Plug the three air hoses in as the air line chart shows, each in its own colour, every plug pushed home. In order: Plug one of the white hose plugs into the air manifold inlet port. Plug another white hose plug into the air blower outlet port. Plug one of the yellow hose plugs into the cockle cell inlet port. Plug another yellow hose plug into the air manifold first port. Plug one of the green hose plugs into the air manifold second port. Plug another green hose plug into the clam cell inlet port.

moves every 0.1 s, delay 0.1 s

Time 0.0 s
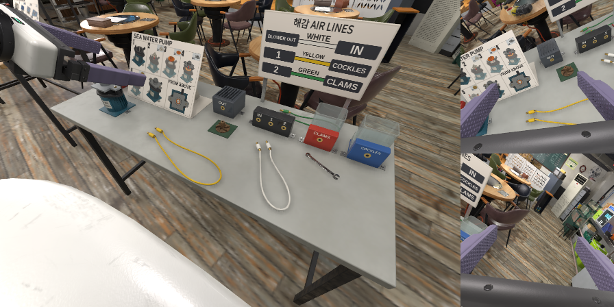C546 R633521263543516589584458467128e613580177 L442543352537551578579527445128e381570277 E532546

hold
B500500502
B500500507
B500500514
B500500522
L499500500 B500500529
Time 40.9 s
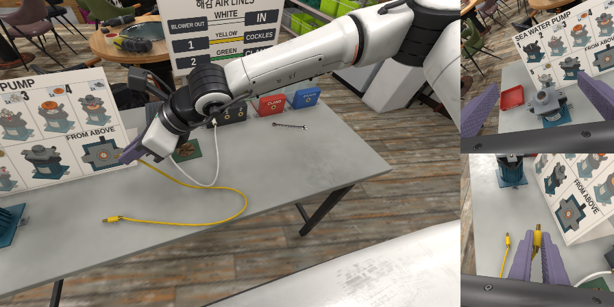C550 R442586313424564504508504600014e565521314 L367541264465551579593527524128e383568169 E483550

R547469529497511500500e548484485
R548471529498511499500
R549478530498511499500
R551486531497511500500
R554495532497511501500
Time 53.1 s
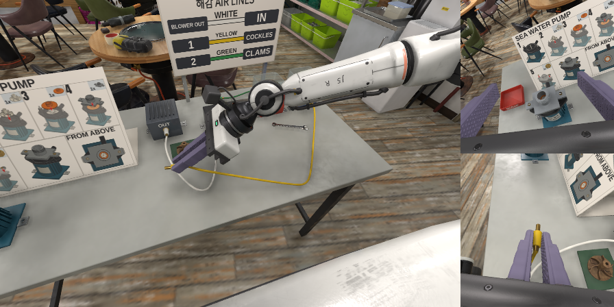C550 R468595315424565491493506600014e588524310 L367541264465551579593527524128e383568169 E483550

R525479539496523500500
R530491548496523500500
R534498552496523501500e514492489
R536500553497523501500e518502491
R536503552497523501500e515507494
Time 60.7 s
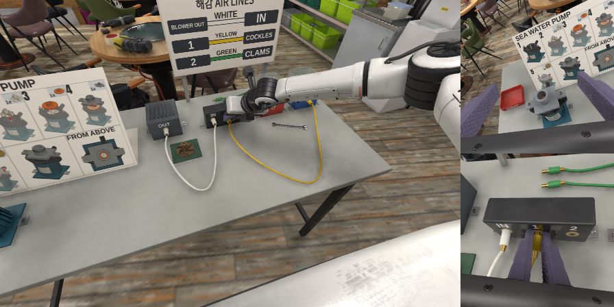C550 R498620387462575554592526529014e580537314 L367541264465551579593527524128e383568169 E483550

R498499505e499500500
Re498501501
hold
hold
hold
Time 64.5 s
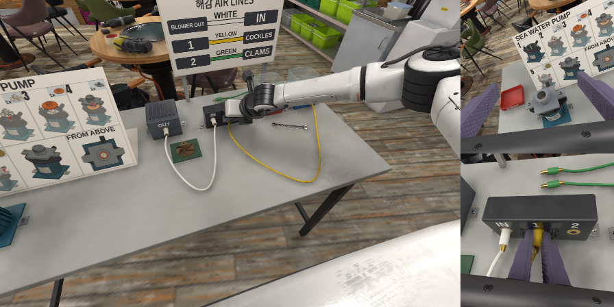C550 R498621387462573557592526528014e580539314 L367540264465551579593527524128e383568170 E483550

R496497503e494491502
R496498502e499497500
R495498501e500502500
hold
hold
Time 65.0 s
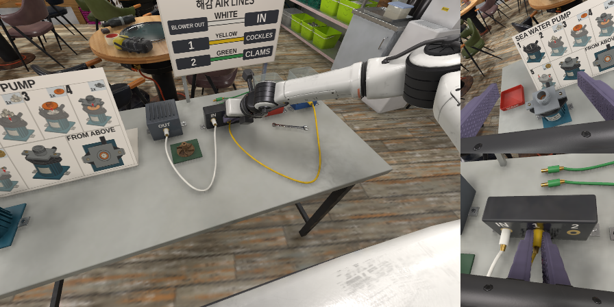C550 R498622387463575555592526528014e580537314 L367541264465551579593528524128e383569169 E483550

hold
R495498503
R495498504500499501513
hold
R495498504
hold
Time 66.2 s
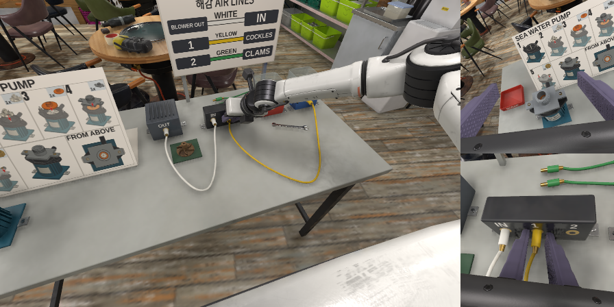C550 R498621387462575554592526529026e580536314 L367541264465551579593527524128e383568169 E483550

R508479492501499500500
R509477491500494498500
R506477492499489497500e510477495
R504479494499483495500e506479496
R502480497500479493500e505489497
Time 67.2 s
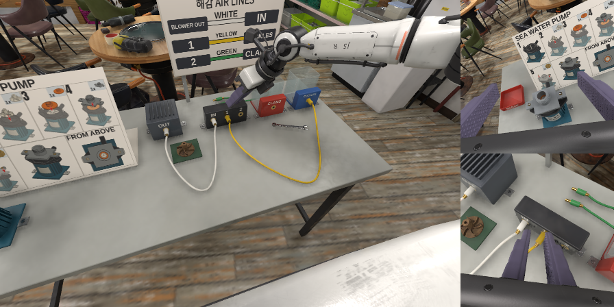C550 R502598382451582531566512574023e588527310 L367541264465551579593527524128e384568169 E483550

R501481499504474493500
R501485499503481495500
R501490499502488497500
R500495500502494498500
R500499501501498499500
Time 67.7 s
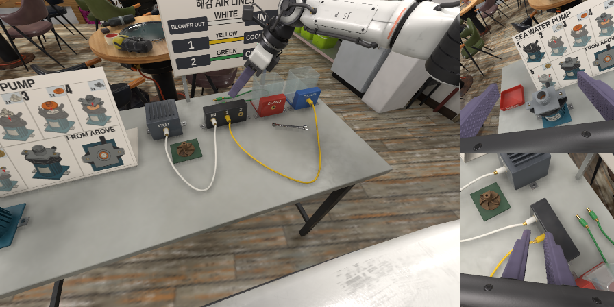C550 R503589381451586515531501595023e583527312 L367541264465551579593527524128e384568169 E483550

hold
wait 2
R501500500
R502500500 L500500499 B500500502
R503500499 L499500498 B501500504
R503500498 L499500497500499500500 B501500505
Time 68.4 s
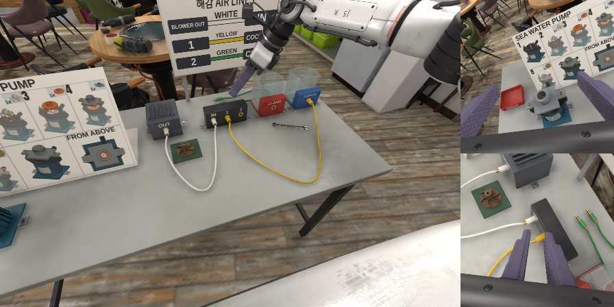C550 R503588381451586515529500596023e583527312 L367541264465551579593527524128e384569169 E483550

R504500499500501500500 L499500497 B502500506
R507500499 L499500497 B502500508
R509500498500502500500 L498500497 B502500509
R510501497 L498500497500499500500 B502500511
R511500497500502500500 L499500496 B503500512
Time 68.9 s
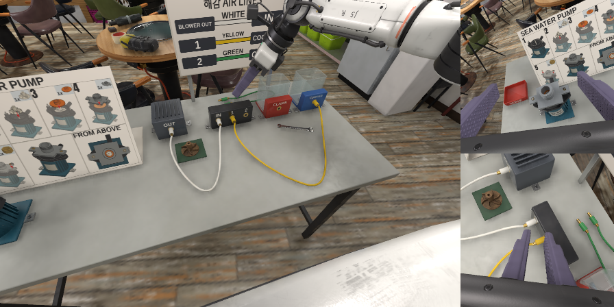C550 R506588380451586515531500595023e586527311 L366541263464551578593527524128e384569168 E483550

R513500497500502500500 L499500497 B503500513
R515500497500502500500 L499500498 B504500515
R517500496500503500500 L499500497500499500500 B504500516
R518500495500503500500 L499500497 B504500517
R520500495499503500500 L499500498 B504500518
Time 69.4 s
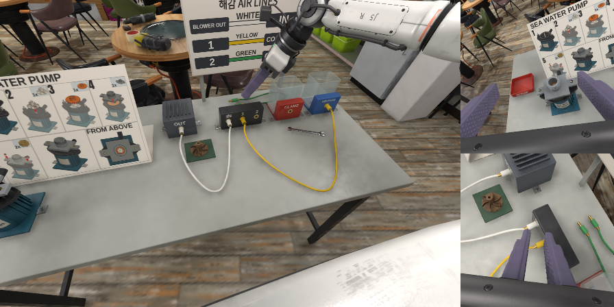C550 R513588379452586518535500594023e593526309 L365541261464551578593527525128e385570168 E483550

R521500494499503500500 L499500497 B504500519
R522500493500503500500 L499500498500499500500 B505500520
R523500493500504500500 L499500498 B505500521
R524500493500504500500e518497487 L499501498 B505500521
R525500492500504500500 L499501498 B505500522
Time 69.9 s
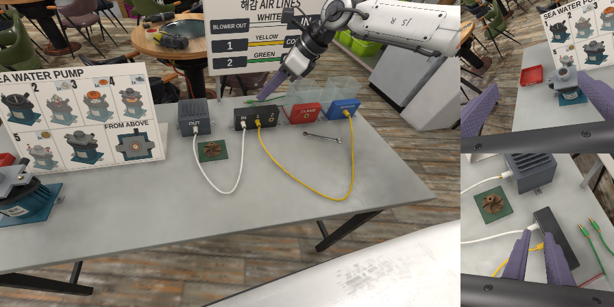C550 R526588375453586521542500591023e604527302 L365541260462551578592528527128e385571168 E483550

R526500491500504500500 L499500498 B505500523
R526500490499504500500 B506501523
R527500490499504500500 L500500499500499500500 B506501523
R527500489500504499500 B506500524
R528500488500505500500 B505500524
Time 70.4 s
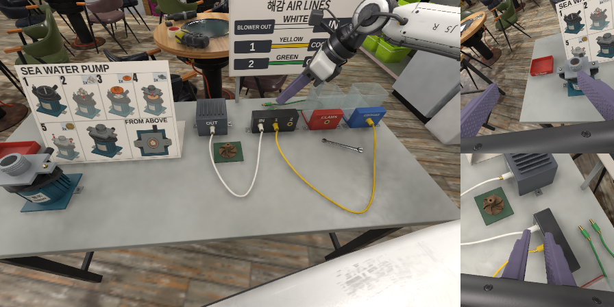C550 R541588370455586525549501587023e615527292 L364541259462551577592527527128e385571168 E483550

R529500488500505500500 L501499499 B505500524
R528500487499504500500 B506500524
R527500487499504500500 B506500524
R527501487500505500500 B505500524
R527500486500505500500 L500500500 B505500523
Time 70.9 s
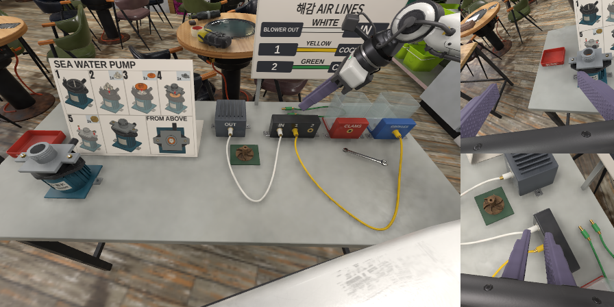C550 R556588363457586528556501583023e626530280 L365541258462551577592527528128e385571168 E483550

R526500485500505500500 L500500500 B505500522
R525501486499504500500 L500501502 B505500522
R525500486499504500500 B505500522
R523500485500504500500 L500500501 B505500521
R522500485500504499500 L500500501 B505500520
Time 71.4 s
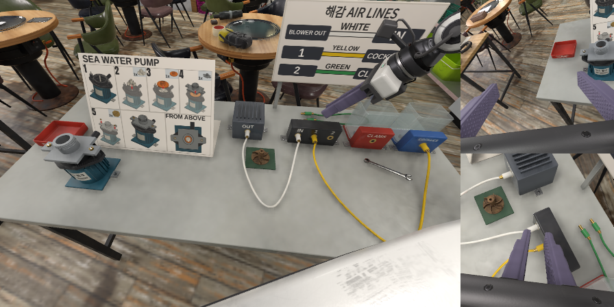C550 R571588355460586532564501577023e633535267 L365541259462551577592527528128e385571168 E483550

R522500486500504499500 L500500502500501500500 B505500519
R521501486499504500500 L501500502 B505500518
R520501486499504500500 L501500502 B504500517
R519500487500504500500 L501500502 B503500516
R517500487500503500500e502512482 L501500502 B503500515
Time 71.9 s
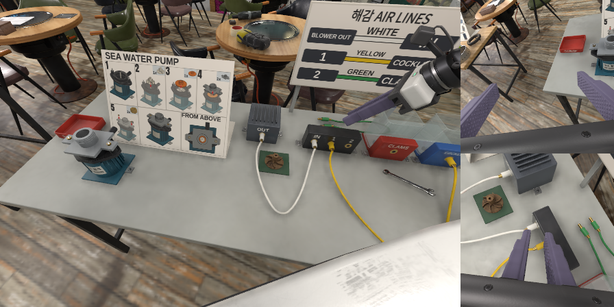C550 R582588348463586535569500572023e636539255 L365541260462551578592527527128e385571168 E483550

R516500488500503500500e501511485 L501500502500501500500 B503500514
R514500489500503500500 L500500503 B503500512
R513501489500503500500 L500500503 B503500511
R512500490499502500500 L501499503 B503500510
R511500492499502500500 L502500503500501500500 B502500508
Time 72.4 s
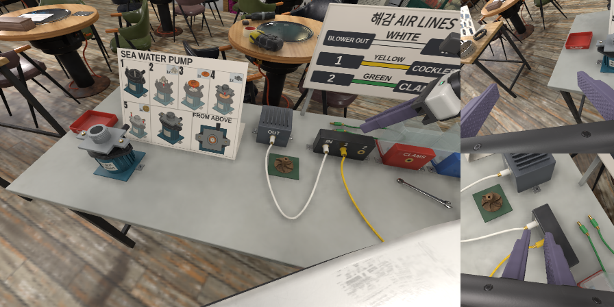C550 R591588341465586538574500568023e637545245 L365541261463551578593527526128e385570168 E483550

R509500493500502500500 L502500503 B501500506
R508500493500502500500 L501500503500501500500 B501500505
R506500495 L501500503 B501500504
R504501497500501500500 L501500504
R504500497 L501500503
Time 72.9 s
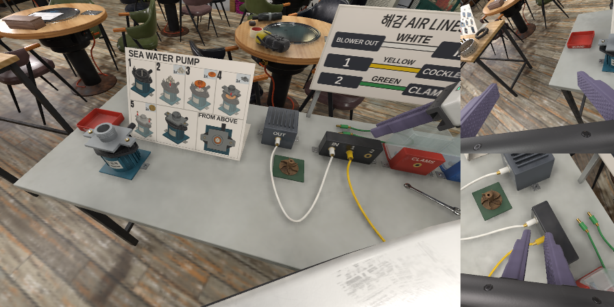C550 R596588337467586539576501565023e637546240 L366541263464551579593527525128e384569169 E483550

R504499498500501500500 L501500502500501500500
R503500499 L502500503
L501500502
hold
hold
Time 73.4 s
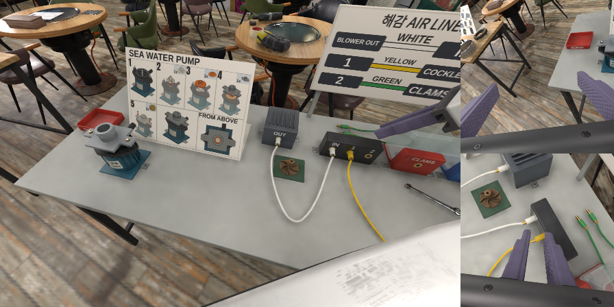C550 R598588335467586539577500564023e637547238 L367541264465551579593527524128e383569169 E483550

R502505506499496498500 L500500500
R505512515499491495500
R509522528498485490500
R514531537497479486500
R516535543498476484500
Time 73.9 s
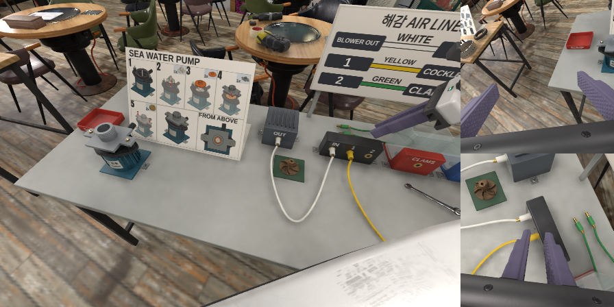C550 R600592340468588535570497571023e637543247 L367541264465551579593527524128e383569169 E483550

R517536546500475484500
R518535546502475483500
R516532543503477484500
R512524533503483488500
R508515521503489493500
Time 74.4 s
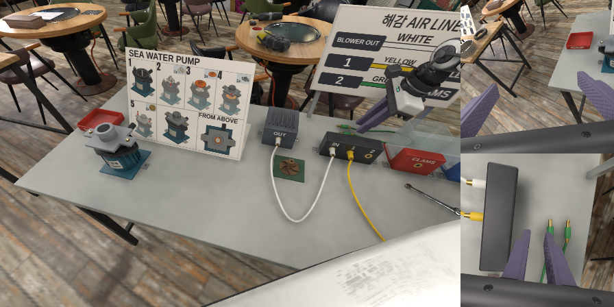C550 R609611364483596521528484595023e627534279 L367541264465551579593527524128e383569169 E483550

R504506510502495496500
R501501503
hold
hold
R501505501
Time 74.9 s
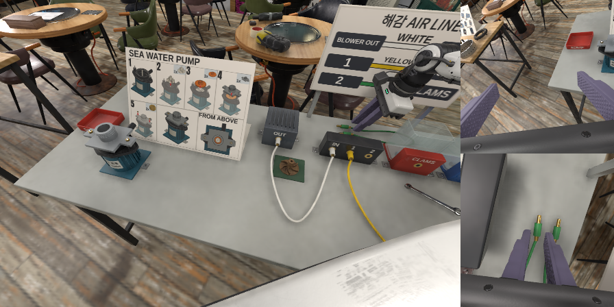C550 R611617372489597522513479597023e623534284 L367541264465551579593527524128e384569169 E483550

R501512503500500499500
R500520505499499498500
R499524506e489504515
R500522505499500499500
R501516504
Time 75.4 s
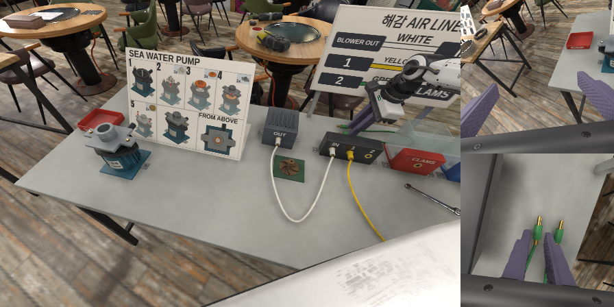C550 R611625374491597521512480597023e620536288 L367541264465551579593527524128e384569169 E483550

R500511502500500499500
R500506501
hold
hold
R500503501500500500478
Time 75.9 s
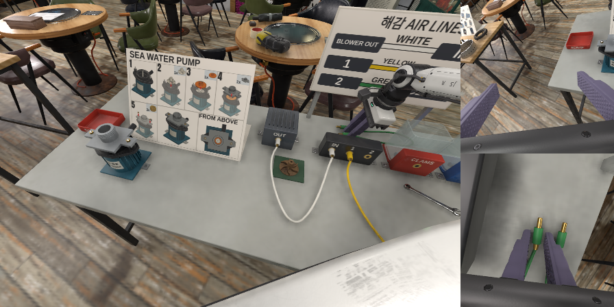C550 R612630375492598520511481597023e617538291 L367542264465551579593527524128e384569169 E483550

hold
hold
hold
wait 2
R500497500
R500491499
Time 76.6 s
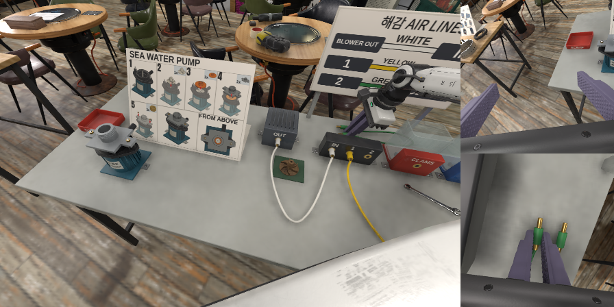C550 R612631375492598520511481598014e617538292 L367542264465551579593527524128e384569169 E483550

R500479496
R500469493
R503459489
R506452485
R508447482499501501500
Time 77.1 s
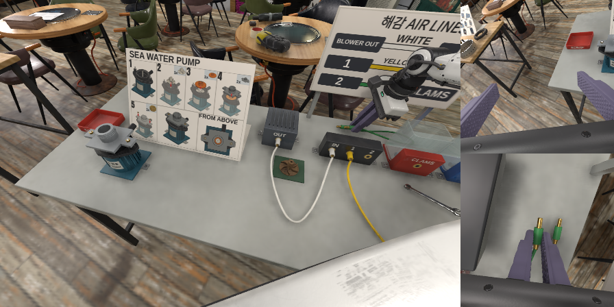C550 R612617372492597521511480597014e622534285 L367542264465551579593527524128e384569169 E483550

R509444480499502502500
R508443480499506506500
R507443480500512512500
R505444480501517517500
R504444481502521520500
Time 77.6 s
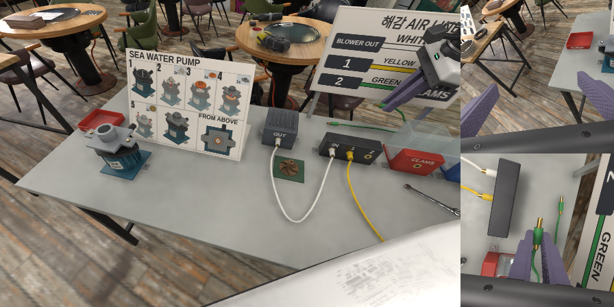C550 R617586362485596523523481595014e630532272 L367542264465551579593527524128e384569169 E483550

R505444483503522521500
R505443484505522521500e507512479
R506443484508522520500e506518480 Le498501501
R507443484509521519500
R507443486511521518500
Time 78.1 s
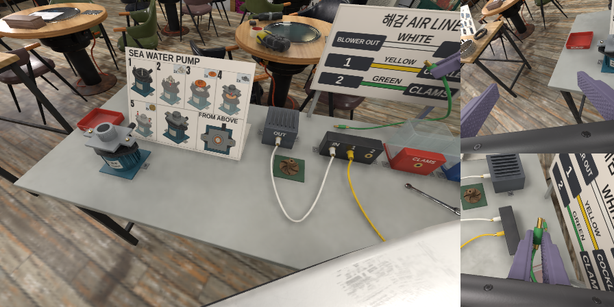C550 R620554352463582543565490575014e635537259 L367541264465551579593527524128e383569169 E483550

R507448487511520516500
R506461490509514512500
R504475494506509507500
R502489498503504504500
R500497500
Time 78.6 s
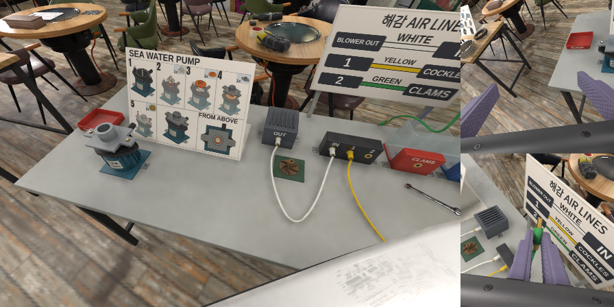C550 R623531346461563567586499551014e636544252 L367541264465551579593527524128e383569169 E483550

hold
hold
hold
hold
hold
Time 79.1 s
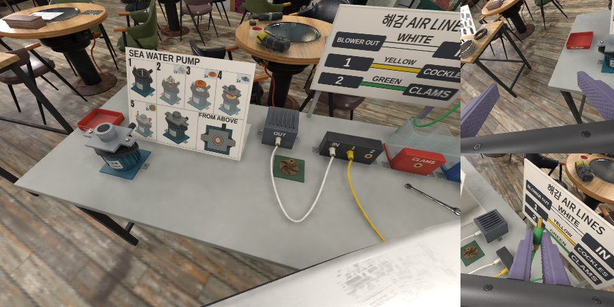C550 R623529346461561569587500549014e636545252 L367541264465551579593527524128e383569169 E483550

hold
hold
hold
hold
hold
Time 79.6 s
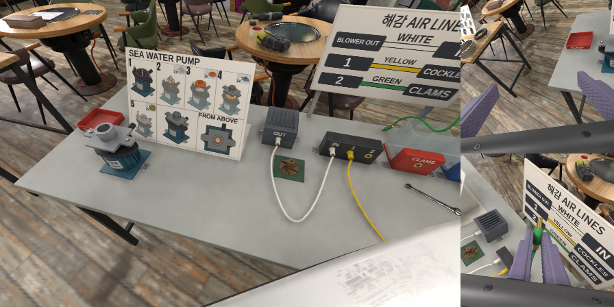C550 R623529346461561569587500550014e636545252 L367541264465551579593527524128e383569169 E483550

hold
hold
hold
hold
hold
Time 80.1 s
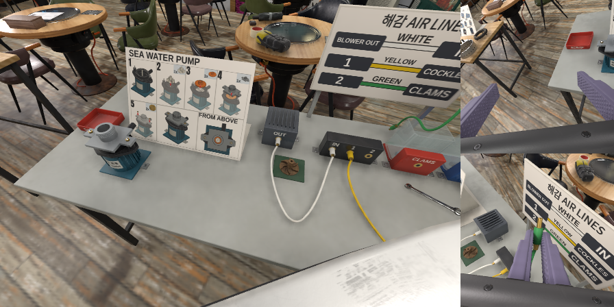C550 R623529346461561569587500550014e636545252 L367541264465551579593527524128e383569169 E483550

hold
hold
hold
hold
hold
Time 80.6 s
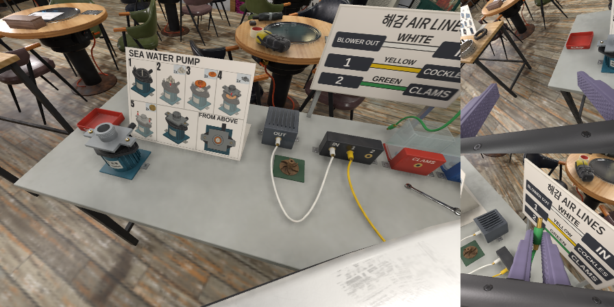C550 R623529346461561569587500550014e636545252 L367541264465551579593527524128e383569169 E483550

hold
hold
hold
R495500501499501500500
R488500502
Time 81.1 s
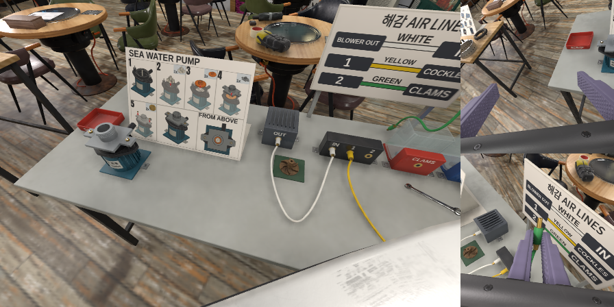C550 R623529346461561569587500550014e636545252 L367541264465551579593527524128e383569169 E483550

R477499504500501499500e499503503
R468499506501502500500
R463498506500503500500
R461499503500502501500
R467498495500502501500
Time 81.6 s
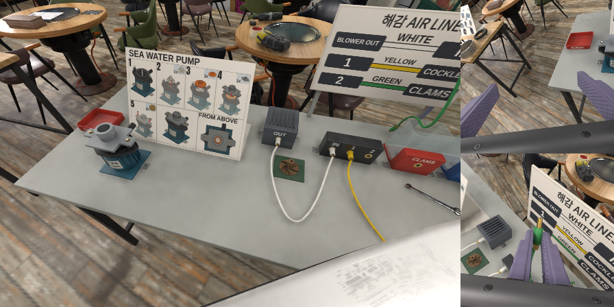C550 R609529348464562570589500546014e636545253 L367541264465551579593527524128e383569169 E483550

R476498485500502500500
R486498473500502500500
R493498464500502501500
R496497460500502501500e499515490
R497498459499502500500e498514494
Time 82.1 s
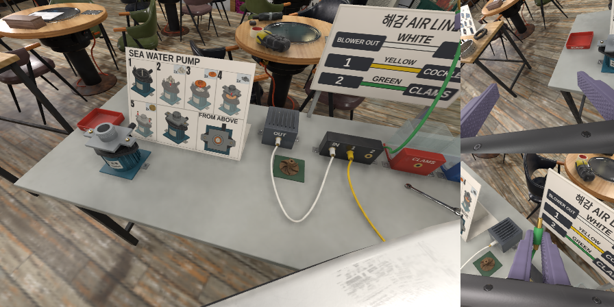C550 R597528337467561572591500541014e636548249 L367541264465551579593527524128e383569169 E483550

R498498459499502500500e498511494
R500498460499503500500e499508490
R504499460499502500500e500506484
R508500460499502500500e500506478
R511500460499502500500e499505476
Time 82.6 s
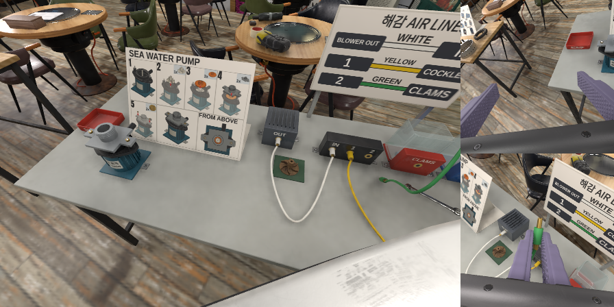C550 R597527317471561574593500537014e635555243 L367541264465551579593527524128e383569169 E483550

R513500460499502500500e498504474
R513500463499502500500e497502471
R512500467499502500500e496500469
R509500476e497500477
R505500486e498500487
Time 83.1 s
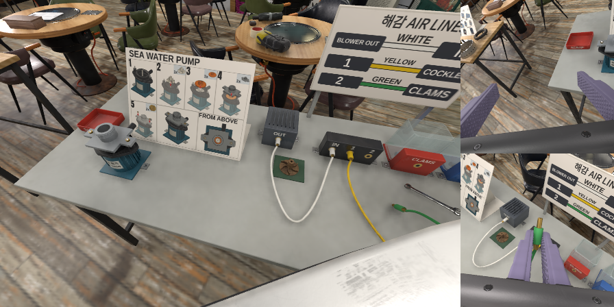C550 R604527294475561575595500531014e634557227 L367541264465551579593527524128e384569169 E483550

R502500494e499500494
Re499499497
hold
hold
hold
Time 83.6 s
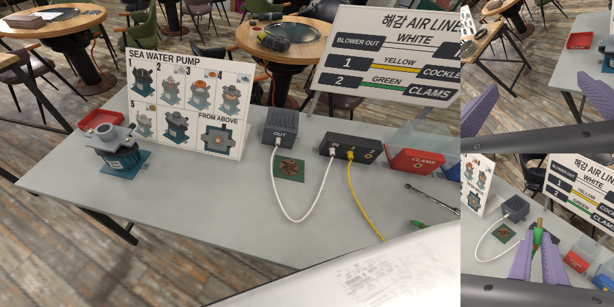C550 R605527291475562575595500532014e633557223 L367541264465551579593527524128e384569169 E483550

hold
hold
R500507502498502500500e498501490
R501517506496503500500e494501477
R501531511493504500500e490500466
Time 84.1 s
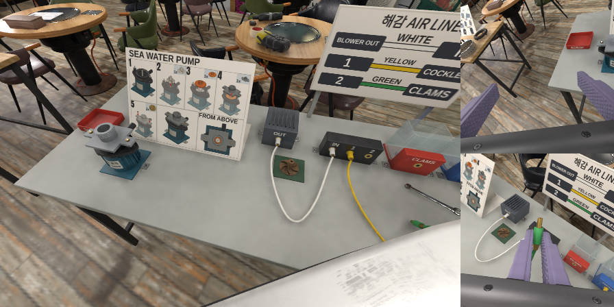C550 R605528291476563574595500530014e633557222 L367541264465551579593527524128e384569169 E483550

R501545514490506501500
R502554517488508502500
R502558519486508502500
R501560519486508502500e498498494
R501560518486508502500e501497499
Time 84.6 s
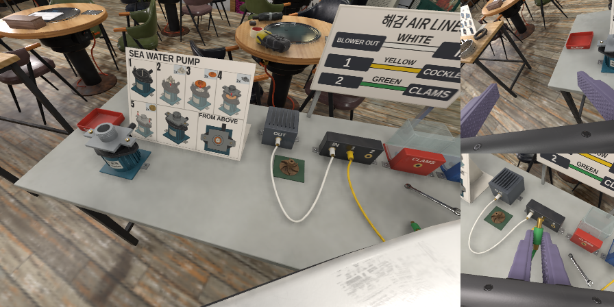C550 R606550298482574564598507520014e628558209 L367541264465551579593527524128e384569169 E483550

R501559518486508503500e505492504
R501559519487509503500e507488510
R501559519487509504500e509488516
R500558519487508504500e511487523
R500558519487508504500e511490530
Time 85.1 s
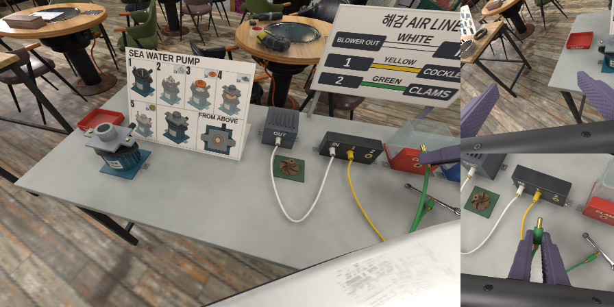C550 R606586310485589542599517500014e631553213 L367541264465551579593527524128e383569169 E483550

R500557519487509505500e511489534
R502553523488509505500e510489542
R504545527489508505500e508489547
R505531529491506504500e504489547
R506518527494504503500e501490540
